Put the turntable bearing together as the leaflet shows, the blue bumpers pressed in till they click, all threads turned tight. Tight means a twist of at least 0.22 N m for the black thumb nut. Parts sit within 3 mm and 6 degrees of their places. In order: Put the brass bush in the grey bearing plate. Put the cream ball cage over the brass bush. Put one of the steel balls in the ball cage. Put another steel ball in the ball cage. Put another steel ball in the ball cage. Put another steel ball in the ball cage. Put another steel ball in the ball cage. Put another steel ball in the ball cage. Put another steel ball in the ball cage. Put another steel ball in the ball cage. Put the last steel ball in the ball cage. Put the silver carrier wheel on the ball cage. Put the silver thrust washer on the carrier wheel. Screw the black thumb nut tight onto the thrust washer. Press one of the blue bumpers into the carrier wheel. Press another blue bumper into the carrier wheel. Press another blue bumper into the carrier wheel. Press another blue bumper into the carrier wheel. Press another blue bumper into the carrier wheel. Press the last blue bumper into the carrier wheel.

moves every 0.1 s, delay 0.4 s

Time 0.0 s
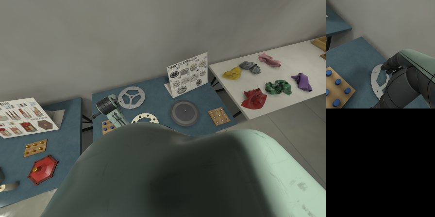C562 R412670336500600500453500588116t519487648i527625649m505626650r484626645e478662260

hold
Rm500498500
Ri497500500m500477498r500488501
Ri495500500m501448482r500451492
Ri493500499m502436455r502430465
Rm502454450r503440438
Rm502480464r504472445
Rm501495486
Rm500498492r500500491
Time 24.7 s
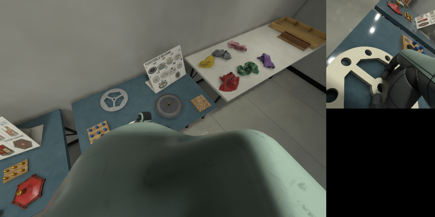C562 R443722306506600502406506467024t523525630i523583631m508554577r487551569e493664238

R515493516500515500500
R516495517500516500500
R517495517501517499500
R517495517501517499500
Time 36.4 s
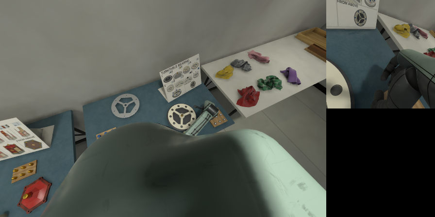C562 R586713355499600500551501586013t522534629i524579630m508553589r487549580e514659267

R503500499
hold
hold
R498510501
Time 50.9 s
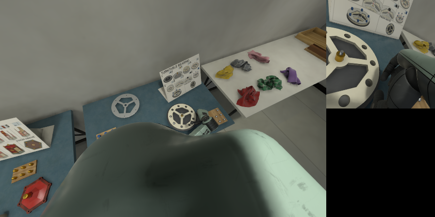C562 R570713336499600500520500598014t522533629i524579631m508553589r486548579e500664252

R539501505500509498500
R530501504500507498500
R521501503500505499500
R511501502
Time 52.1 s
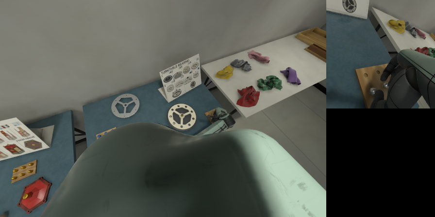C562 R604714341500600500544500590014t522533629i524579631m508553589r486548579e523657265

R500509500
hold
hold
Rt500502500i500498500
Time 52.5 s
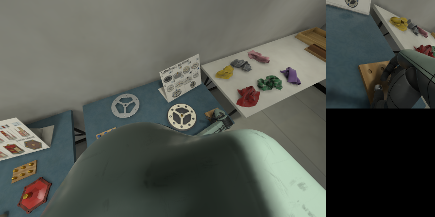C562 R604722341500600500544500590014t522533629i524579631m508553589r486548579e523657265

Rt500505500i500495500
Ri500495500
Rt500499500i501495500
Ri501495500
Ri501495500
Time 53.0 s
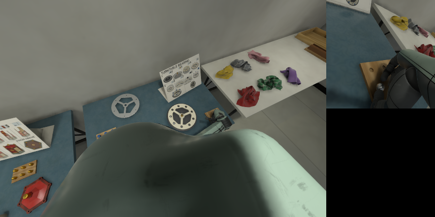C562 R604723341500600500544500590013t523534629i524578631m508553589r486548579e523657265

Ri500498500
Rt500502499i500499498
Rt500505498i500497497m500500497r500501497
Rt501506498i501495497m500500496r500500496
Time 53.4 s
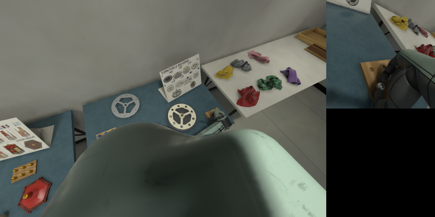C562 R604723341500600500544500590009t522534629i524572631m508553589r486548579e523657265

R500499500t500505498
R500493500i501494498m500500496r500500497
R498486499t500505498m500500496r500500497
R489480497500498500500m500500496r500501497
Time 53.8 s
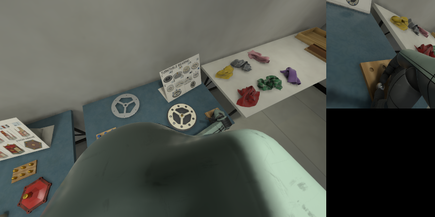C562 R604723341500600500544500590007t522536628i524570630m508553587r486549578e523657265

R477479494500496500500m500500496r500501497
R464486490500493500500
R454496487500491501500m500500497r500501497
R450500486500491501500m500500497r500501497
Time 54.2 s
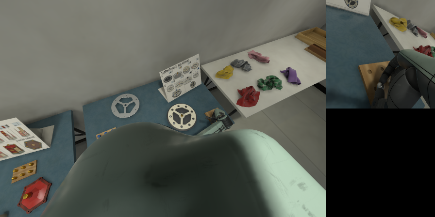C562 R603719340500600500544500590005t522537628i524570630m508553582r486549573e522657265

R449501487500491501500
R449501486500490501500m500501498r500501498
R449501486500490501500
R449501486499490501500
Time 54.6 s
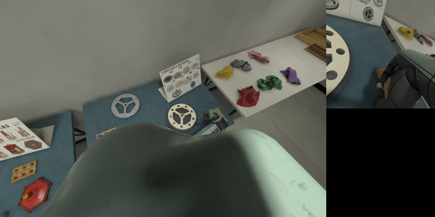C562 R586714336501600501534499594005t522537628i524570630m508553578r486550570e511661258

R450500487499490501500
R450500487500491501500
R451501487500491501500
R459506489500492501500
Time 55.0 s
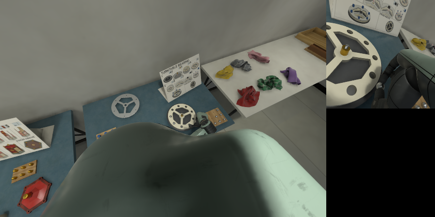C562 R564714329501600501520499598006t522537628i524570630m508554576r486551568e496664248

R470510492500494501500
R485511496
R496511499
R500507500
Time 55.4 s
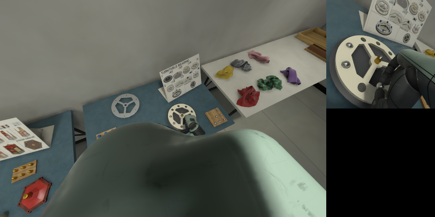C562 R542714324501600500506500600006t522537628i524570630m508554576r486551567e482663237

hold
hold
R500500500t500503499i501495498
R500501500t500501500i500498500
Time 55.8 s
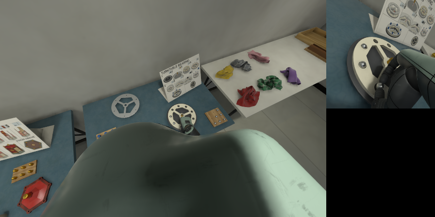C562 R536719322500600500502500600006t522537628i524570630m508554576r486551567e478663232

R500500500t500499500i500501500
R500498500
R500493500t500499499
R502487500t500498500i499504500m500499503r500499503
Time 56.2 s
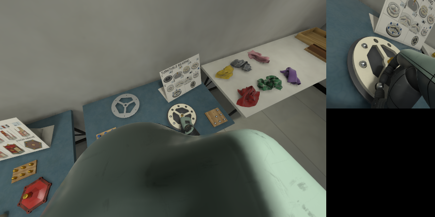C562 R536719322500600500502500600006t522537628i524570630m508554576r486551567e478663232

R514486501t500495500i499508500m500498508r500499506
R527489503500501500500t500497500m500498509r500499506
R538495505t500499500m500499508r500499507
R545499506500501500500m499501506r500499506
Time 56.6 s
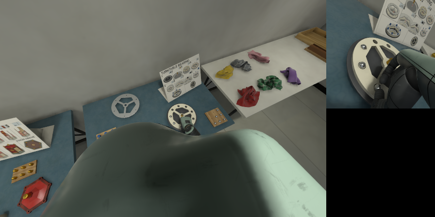C562 R536717322500600500502500600008t522536628i524571630m508554576r486551568e478663232

R546501505500502500500r500499505
R546501505
R546500505499502499500m500500501
R546500505
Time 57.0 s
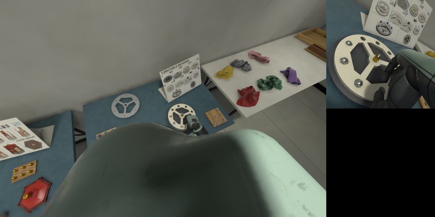C562 R550713323500600501503499600014t522533628i523579630m508552586r486549576e484664239

R546500505500502500500
R546500505500502500500
R546500505500502499500
R546500505
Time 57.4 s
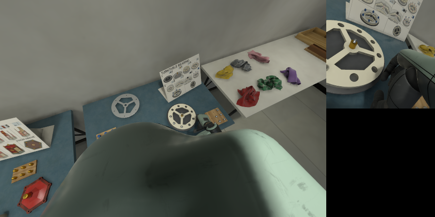C562 R571714326500600500506500600014t522533628i523579630m508552589r486549579e499664249

R543500505500502499500
R538500504
R529500503500501499500
R521499502
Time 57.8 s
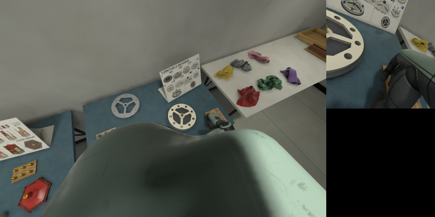C562 R592714328499600500508500600014t522533628i523579630m508552589r486549579e516660257

R511499501
hold
hold
hold
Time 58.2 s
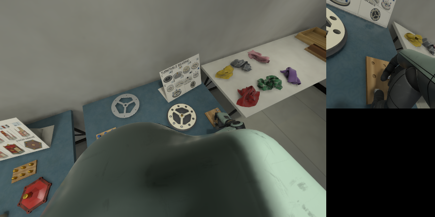C562 R607714330499600500510500599014t522533628i523579630m508552589r486549579e530655263

hold
R499511501
R499520502
R500520501
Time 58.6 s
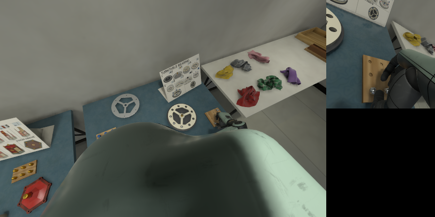C562 R609714330500600500510500599014t522533628i523579630m508552589r486549579e533653263

R500516500
R500509500
R500502500
hold
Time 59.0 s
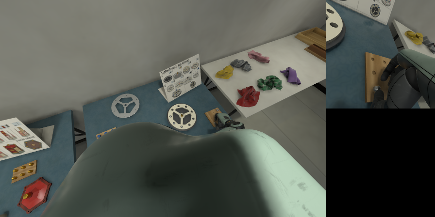C562 R609720331500600500510500599014t522533628i523579630m508552589r486549579e533653264

hold
Rt500501500i500498500
Rt500505500i501495500
hold
Rt500500501i501495500
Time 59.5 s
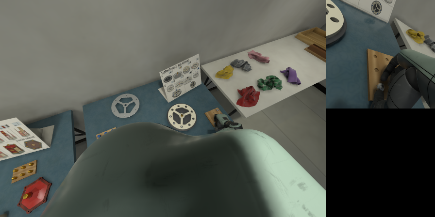C562 R609723331500600500510500599014t522533628i523579630m508552589r486549579e534653264

Rt500497500i500495500
Rt500497500i500495500
Ri500495500
Rt500501500i500499500
Rt500504499i500498498m500500499r500500499
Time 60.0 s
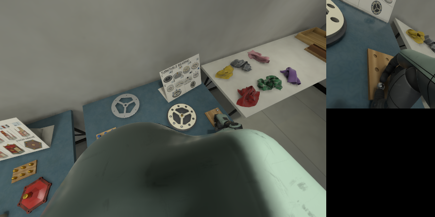C562 R609723331500600500510500599008t522536629i524574631m508552589r486549579e533653264

Rt501506498i501497497m500500496r500500496
R500499499i501496497
R500493500t500505498i501494498m500500496r500500496
R497487500500501500500m500500496r500500497
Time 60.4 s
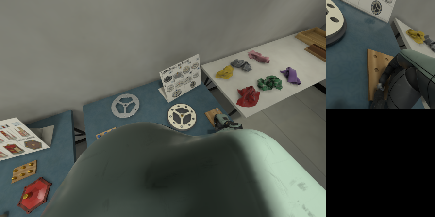C562 R609723331500600500510500599009t522533629i524570631m508552589r486549579e533653264

R485485499500502500500m500500496r500500497
R472487498500504500500m500500496r500501497
R461492497500505500500
R454496496500506500500m500500496r500501497
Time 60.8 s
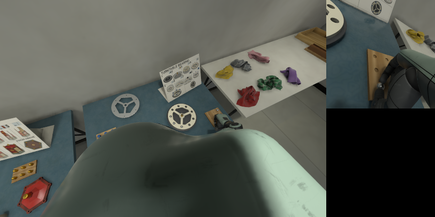C562 R609722330500600500510500599006t523537628i524570630m508552585r486549575e533653264

R452497497500507500500
R452498497500507501500m500501497r500501497
R452498496500506501500
R452498496500506500500
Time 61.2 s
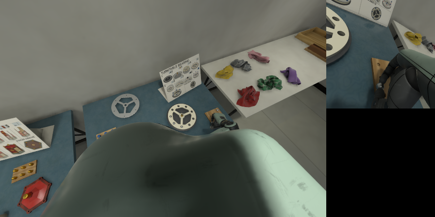C562 R598717330501600500516500599005t522537628i524570631m508553580r486550572e521659260

R452498496500506500500
R454498496500506501500
R462503497500505501500
R473508498500503501500
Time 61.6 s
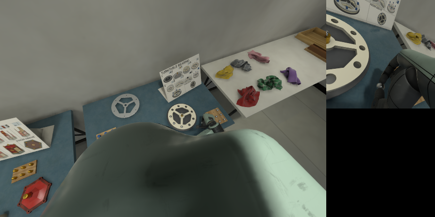C562 R576715328501600500526500597006t522537628i524570631m508553577r486551568e501664251

R486511499
R496511500
hold
hold
